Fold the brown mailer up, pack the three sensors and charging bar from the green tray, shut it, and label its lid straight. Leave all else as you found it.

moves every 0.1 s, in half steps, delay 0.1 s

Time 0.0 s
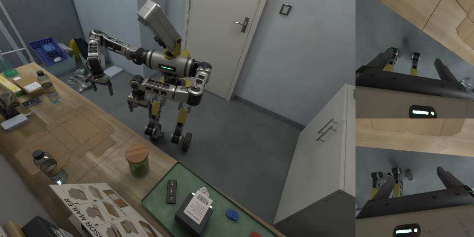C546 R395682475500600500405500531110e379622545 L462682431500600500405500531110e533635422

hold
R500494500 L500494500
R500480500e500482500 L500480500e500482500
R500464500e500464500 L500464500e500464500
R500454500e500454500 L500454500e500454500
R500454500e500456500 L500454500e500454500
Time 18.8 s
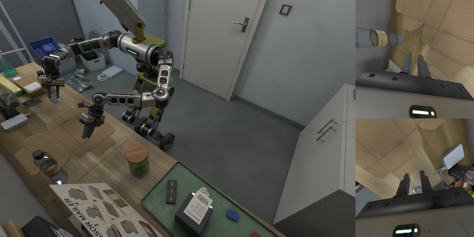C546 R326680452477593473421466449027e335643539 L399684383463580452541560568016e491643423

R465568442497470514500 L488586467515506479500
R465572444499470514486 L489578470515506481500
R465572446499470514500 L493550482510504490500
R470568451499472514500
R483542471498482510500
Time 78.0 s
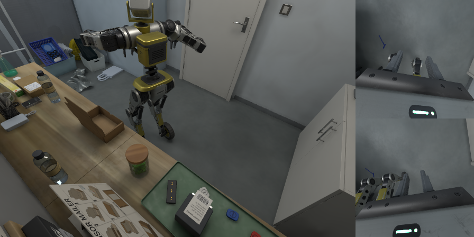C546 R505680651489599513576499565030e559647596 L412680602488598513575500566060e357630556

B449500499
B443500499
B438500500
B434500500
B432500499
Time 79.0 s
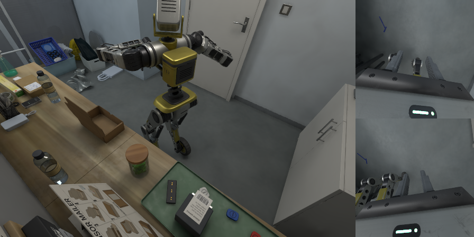C546 R549680600489598514576499565030e602647546 L456680551488598513576500566060e400630507

B449500499
B457500500
B465500500
B474500500
B484500500
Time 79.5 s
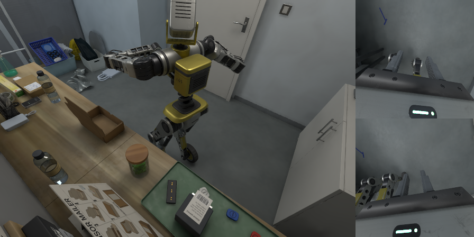C546 R565680581489598514576499565030e619647526 L472680533488598514576500565060e417630487

hold
B499500504
B500500512
B500500521
R500500500500498500500 L500500498 B500500529
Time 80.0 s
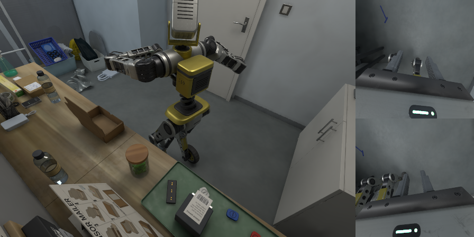C546 R564680580489598513575499566030e620647524 L472680530488598513574500567060e419630483

B500500537
R498500500 L498500498 B499500545
B499500553
B500500559
B500500565
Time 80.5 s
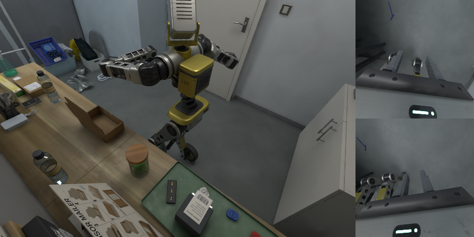C546 R544680585487598511562500578030e610647539 L461680520486598511562500578060e417630466

R498500500 B500500570
B500500574
B500500577
B500500580
B500500582
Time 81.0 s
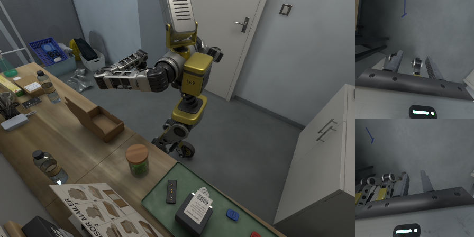C546 R509680586484599507539499592030e586647559 L448680501483598507539500592060e419630438

B500500583
B500500583
B500500582
B500500579
B500500576
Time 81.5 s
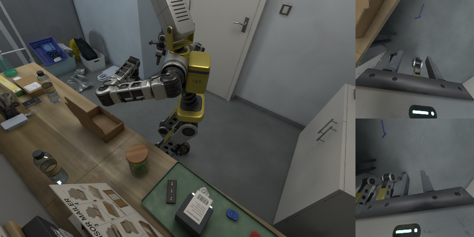C546 R472680576483599502508499600030e553647574 L439680476482598501508500600060e432630407

B500500573
B500500568
B500500563
B500500556
B500500550
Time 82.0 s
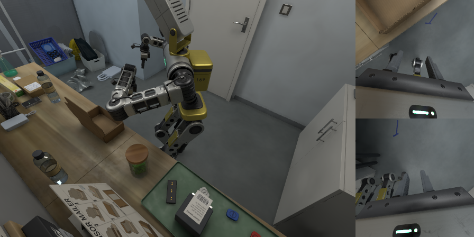C546 R444680559483599498483499598030e523647578 L438680454482598497482500598060e449630385

B500500542
R500500502 B500500534
B500500526
R502500502 B500500518
L500500502 B500500509
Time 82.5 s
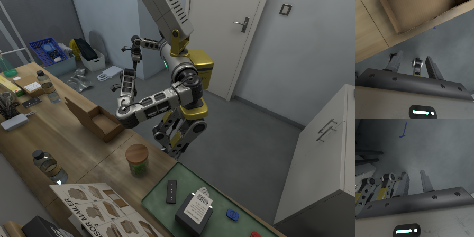C546 R432680548483598495470499595030e506647576 L440680443483598494469500595060e462630375

hold
hold
hold
hold
L520488453500488500504
L542476404500476500500
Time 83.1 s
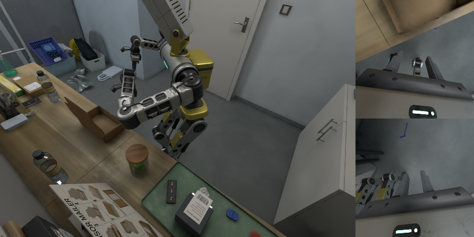C546 R431680547483598495469499595030e504647576 L440680442483598494469500595060e463630374

L551470384500470500500
L551472386500470500500
L551472388500470500500e586476406
L551472386500470498500e596470413
L551470384500470498500
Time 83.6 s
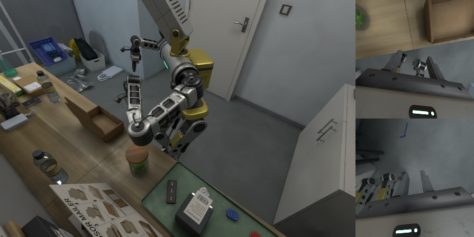C546 R431680547483598495469500595030e504647576 L453673414484598491446499584064e481627350

L551470384498470498500
L551472386498470500500
L551472386500470500504
L551472386500470498500
L551470386500470498500
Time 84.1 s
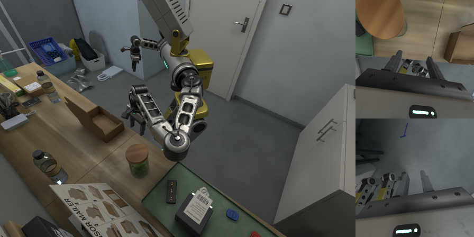C546 R431680547483598495469500595030e504647576 L466665383488598487425499566067e515619332

L549470386498472500500
L549472386498472500500
L553476387500470498500
L557486393500470498500
L568520417498470500500e594486538
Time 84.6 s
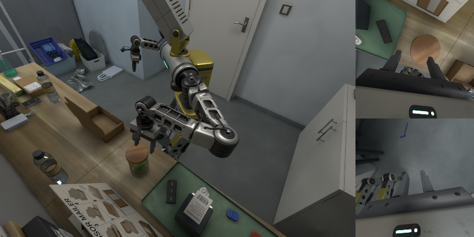C546 R431680547483598495469500595030e504647576 L480658352492599485410500543068e551610334

L577558442498470500500e586484544
L581584466500472500500e578478546
L581594478500472500504e560476543
L581594484500470500500e546478538
L575588486500472500497e531482529
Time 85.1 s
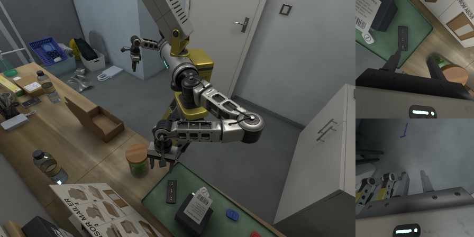C546 R431680547483598495469500595030e504647576 L500674337497599483401500517072e573605346

L548554492500484500500
L516518497498494500500
hold
hold
hold
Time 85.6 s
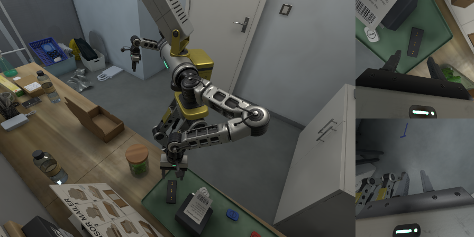C546 R431680547483598495469499595030e504647576 L511686336499598482400500503069e577602350

hold
hold
hold
L500498500
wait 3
L499544486
L501586476
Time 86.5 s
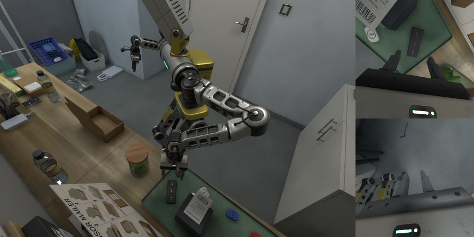C546 R431680547483598495469499595030e504647576 L511685336499598482400500504069e577602350

L501594476
L501580484
L500562490
L500544492
L500524494
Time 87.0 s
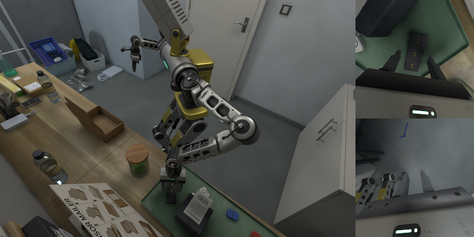C546 R431680547483598495469500595030e504647576 L511707330500598482400500504069e567606341

hold
hold
L500498502500500500460
L500498500500500500460
L500500500500500500460
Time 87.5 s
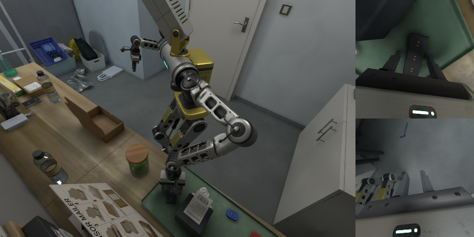C546 R431680547483598495469499595030e504647576 L511710330499598482400500504060e565607340

L500500500500500500490
L500500500500500500490
L500500500500500500490
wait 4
L500446506e535490522
L498390510e564478543
L497368514e564474547
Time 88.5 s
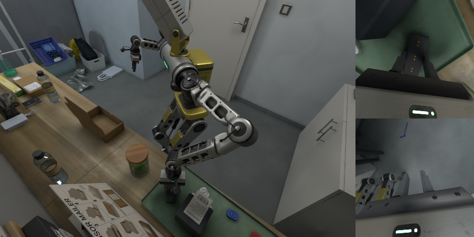C546 R431680547483598495469499595030e504647576 L511706330499598482400500504044e568606342

L489372515e546482536
L473376513502504500500e523496519
L459380516502510500500e498508498
L449386518500516498500e481516479
L441394521500520498500
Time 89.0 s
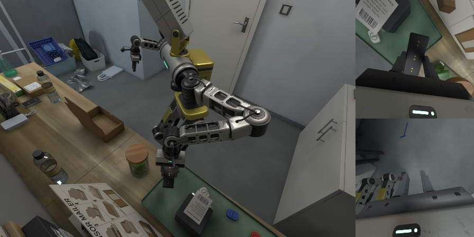C546 R431680547483598495469499595030e504647576 L506671334498599483400499507044e577604349

L426420535500522500500
L408450554500522500500
L399476567500522500500
L397492571500522500500
L399500573500520500500
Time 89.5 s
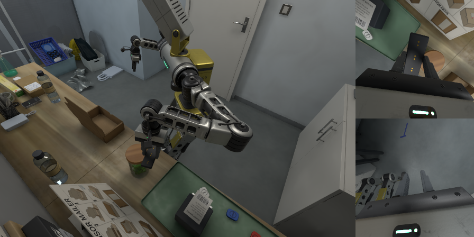C546 R431680547483598495469499595030e504647576 L484653346496598483403500526044e556609336

L399500575500520500500
L399502575500522500500e356520495
L403506577500522502500
L420528582500522502500
L442554587502522502500
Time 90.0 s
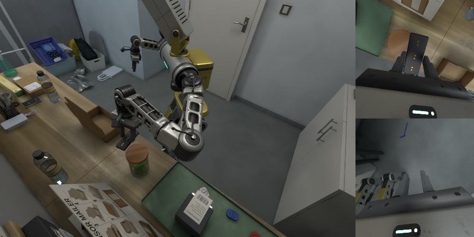C546 R431680547483598495469499595030e504647576 L458654366493598484410501545044e517616332

L466576586502520502500
L484588585500518500500
L488592587500512500500
L478588587
L450568586e421540558
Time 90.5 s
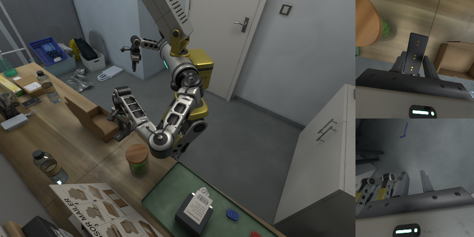C546 R431680547483598495469499595030e504647576 L448673389490598485419501559044e496627340

L422544582e411522570
L401522577
L393514571
L391520567
L399528559
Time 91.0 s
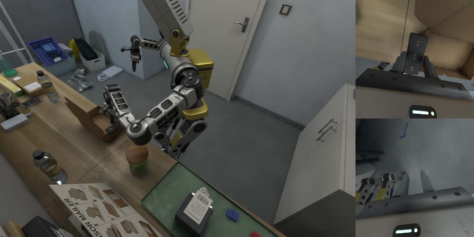C546 R431680547483598495469499595030e504647576 L427685411491599486419501559044e474634359

L436520535
hold
hold
hold
L496536500
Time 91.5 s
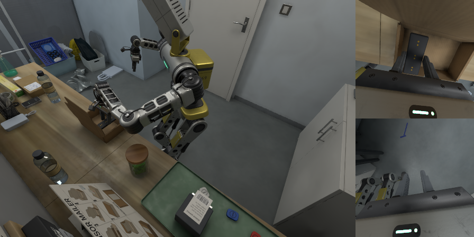C546 R431680547483598495469499595030e504647576 L413689419490598486419500559044e466635372

L492572502500502500500
L496584502
L498572500e507526512
L500554500e504516508
L500536500
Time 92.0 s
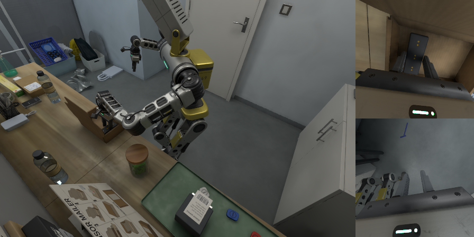C546 R431680547483598495469499595030e504647576 L412705419490598486420500560044e467642375

L500518500
hold
hold
L500512500500500500514
L500512500500500500508
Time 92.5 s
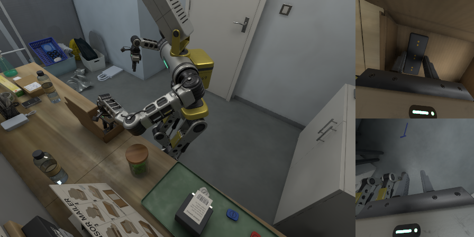C546 R431680547483598495469499595030e504647576 L412709419490598486420500560044e467643376

hold
hold
L500480500
L500450500
L502414498
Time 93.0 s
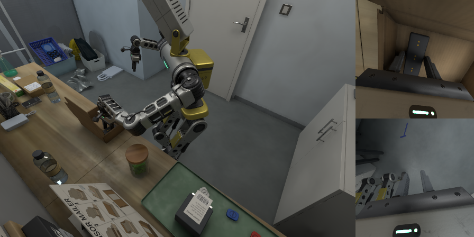C546 R431680547483598495469499595030e504647576 L412709419490598486420500560052e467643376

L508386496
L533392478e506450454
L572428455
L601466433
L615488427
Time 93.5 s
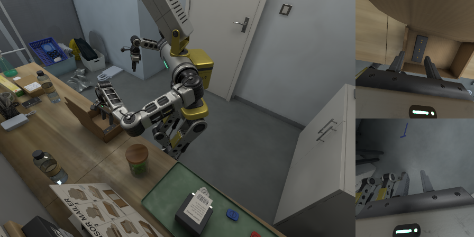C546 R431680547483598495469500595030e504647576 L420685414489598486420500560052e469633365

L612492421
L604484411
L584466402e606464421
L559446393
L543436388500502498505
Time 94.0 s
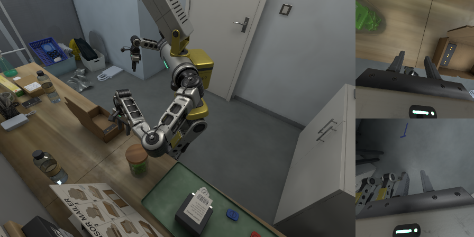C546 R431680547483598495469500595030e504647576 L447679392489598486420499560052e495629341

L539434388498508500500
L551446392498512502500
L571464399496514502500
L592480408496514502500
L602492415496514502500
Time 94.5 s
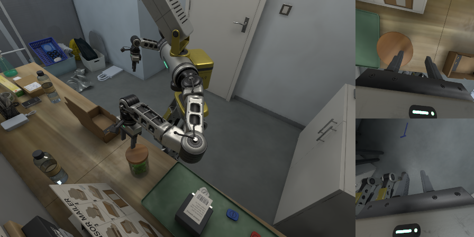C546 R431680547483598495469500595030e504647576 L461664363486598486425499566057e529617331

L606498419496514504505
L608500421496514504500e659448571
L608500421498514502500e642462583
L608500419498514502500
L608500417496514502504
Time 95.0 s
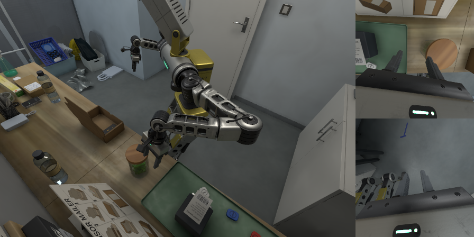C546 R431680547483598495469500595030e504647576 L489663341481597485435498576062e572604345

L608500419496516502500
L609504427496516504503e560498579
L613510437496516504500e554514576
L596514457496512502500
L557514485498508500500
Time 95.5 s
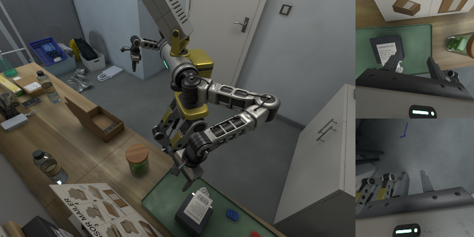C546 R431680547483598495469500595030e504647576 L519664321475596486446498584069e592602368

L526512503
L518510505498502498500
L520510507498502500505
L520512507500502500500
L518510507500504500500
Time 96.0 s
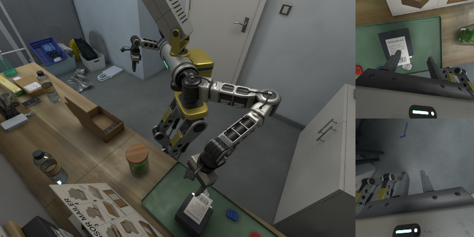C546 R431680547483598495469499595030e504647576 L529667320474595486449499586073e596603375

L518510507
L520510507500502502500
L518512509500504502500e501474514
L516512509500506502503e480408501
L518512509e453360486
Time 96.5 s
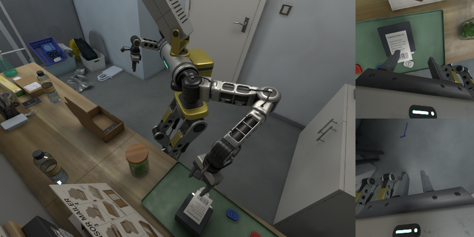C546 R431680547483598495469499595030e504647576 L534670322472595486452498588074e598601380

L524514509498502500497e431356477
L531516511498502500500e433392479
L535518512498502500500e451438486
L535518512498504502500e474468495
L533518512e486484497
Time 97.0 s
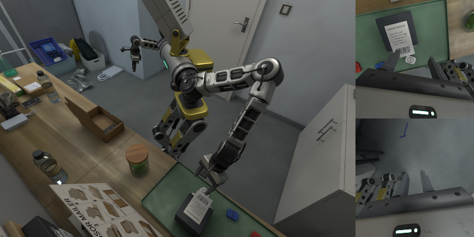C546 R431680547483598495469499595030e504647576 L541674324472595486455499589074e583571376

L531518513498504500500e494492498
L541526518498506500505e500500500
L568542533498510502500e512512505
L580548538498512504497e520520509
L551530524
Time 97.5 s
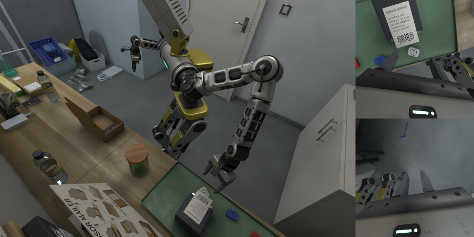C546 R431680547483598495469499595030e504647576 L553682330469594487459500591079e583570376

L514508507500504500500
hold
hold
hold
hold
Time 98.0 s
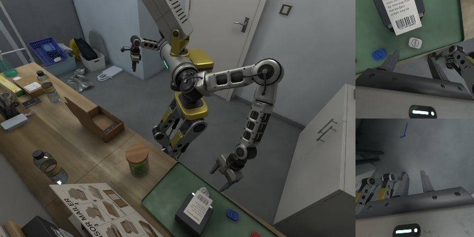C546 R431680547483598495469499595030e504647576 L560685333468594487463500593076e585572377

L480544493500502500500e507536470
L461586486500504500500e511574443
L459596484e509582440
L469580487e502570450
L478562491e494554458
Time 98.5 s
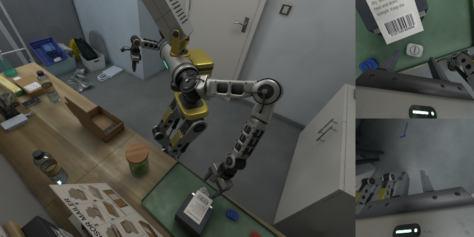C546 R431680547483598495469499595030e504647576 L553702330467594488465500593076e587584368

L486546493e491538468
L494524496e493520482
L498506500500500498460e498504496
L500498500500500498460e500500500
L500498500500500500460e500500500
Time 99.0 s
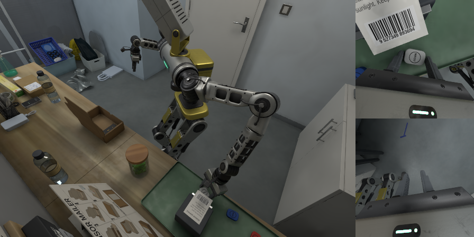C546 R431680547483598495469500595030e504647576 L550710329468594488464500593051e586593361

L500500500500500500490
L502492502500500500490
L508448504500500500490
L518404507
L518406507e507430560
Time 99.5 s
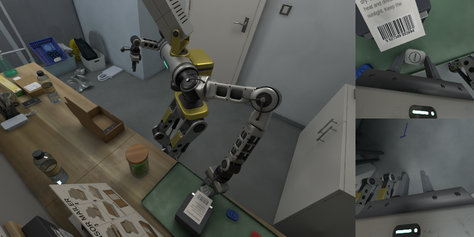C546 R431680547483598495469499595030e504647576 L551702329469594488464500593051e586589364

L512432505e502454546
L508448504e502466540
L508448506e494462534
L508454506e475452513
L504474500e476466497
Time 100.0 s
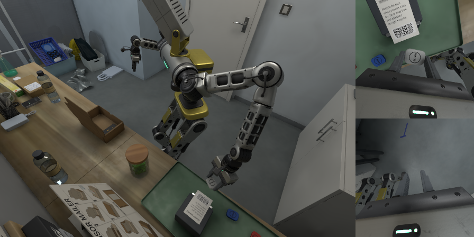C546 R431680547483598495469499595030e504647576 L555684331469594488464500593051e586575376

L500492498e492490496
hold
hold
hold
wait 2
L494502502
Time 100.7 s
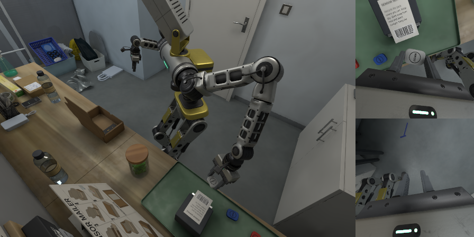C546 R431680547483598495469499595030e504647576 L555682331468594488464500593051e583570376

L486502505
L474504509
L467504512500502498500e492498490
L461504514e491500488
L459504514502502498500e487496485
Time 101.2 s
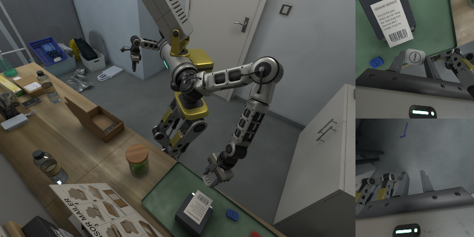C546 R431680547483598495469499595030e504647576 L549683333469594488465500594051e582570374

L457502516502502498500e483494481
L455502518e481494481
L455500518500502498500e479492479
L457498516e477492479
L459498516502502498500e475492479
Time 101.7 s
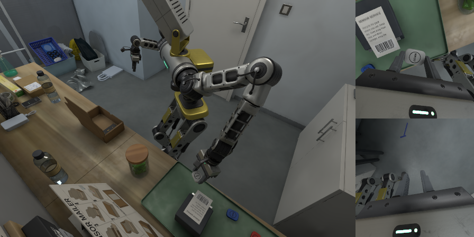C546 R431680547483598495469499595030e504647576 L537684338471595489467500594051e577568369

L465498516e477494483
L469496513e483496489
L471496513502500498500e498502494
L470496511e520518501
L472496507500498498500e545536512
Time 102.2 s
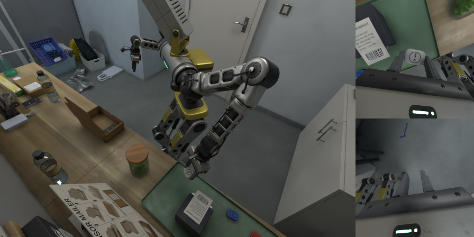C546 R431680547483598495469499595030e504647576 L528683342473596491468499595051e572566365

L474494503500496498500e555550515
L476494501500496496500e553556514
L476492497502496496500e544560508
L476490493502494498500e538562504
L476488491502490498500e530562499
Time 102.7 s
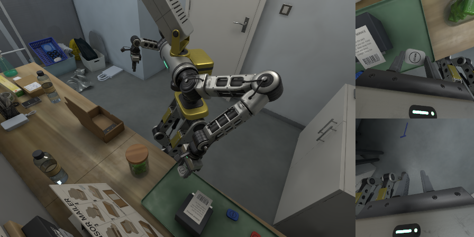C546 R431680547483598495469500595030e504647576 L521681342475596491465500594051e584579368

L475486485502488496500e522562491
L475480479500484496500e511560487
L475478475502482496500e503554480
L477474471502480496500e497548476
L477474469502480498500e495542476
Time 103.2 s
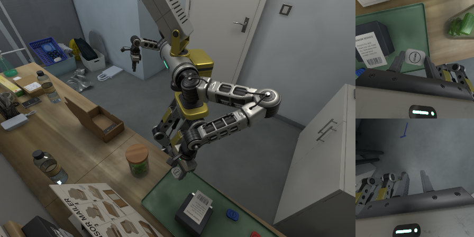C546 R431680547483598495469500595030e504647576 L514676337480597489452500588051e589595366

L481474471500480498500e489534476
L485476475500484498500e487526479
L489480480500486498500e487516483
L491488488502490500500e491510488
L496494494
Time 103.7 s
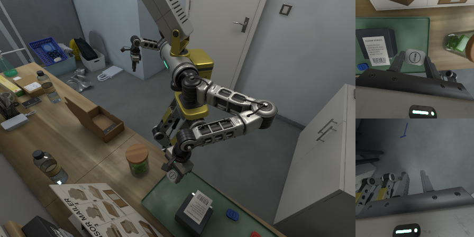C546 R431680547483598495469499595030e504647576 L510670330484598487439500579051e587604360

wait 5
L500500502
hold
hold
L455482526
L408466550
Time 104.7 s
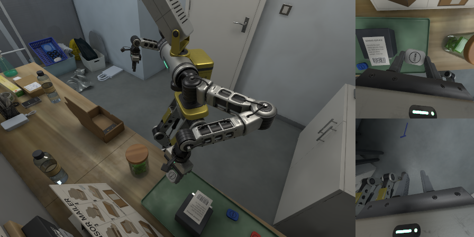C546 R431680547483598495469499595030e504647576 L510669330483598487438500578051e587604359

L387460561
L387460563500500500500
L389460563498496502500
L391460561496492504500
L391462559496490504500
